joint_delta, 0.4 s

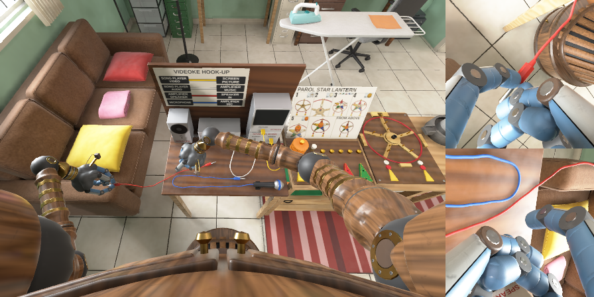R joints 22 40 -94 82 66 -54 4, 514 214 94, -13 57 -81, 64 67 37, 0, tips 0 22 146, 22 0 179, 0 -24 103, -22 0 179. L joints 105 26 -74 84 50 -102 66, 424 559 77, 6 -45 -89, 9 -89 46, 0, tips 0 -22 147, 11 -1 175, 0 24 103, -10 -1 174. Torso joints 581. Base. Head 0 60. Camera 100 4 1009, 50 0 -87, 0 -100 0

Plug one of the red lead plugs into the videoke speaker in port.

R468502521468548501444500t500506493i500500500m500499507r500500500 L392515484496509496483500t500494492i484500489m500501508r516500488 B500500500 E501500
